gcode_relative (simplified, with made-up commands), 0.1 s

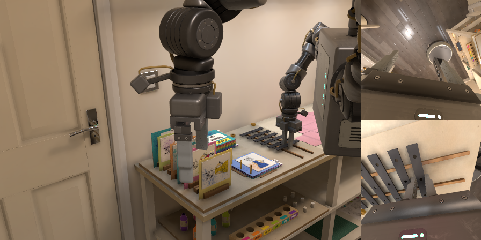R 189 -540 820, 0 0 -100, -77 64 0, 21. L 384 501 1247, 0 0 -100, 0 -100 0, 110. Base. Camera 258 1029 1521, 25 -90 -35, -97 -25 -4

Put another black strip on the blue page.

T1 G91 G1 X2.9 Y4.7 Z8.3 A0.0 B0.0 C1.6 S0.0
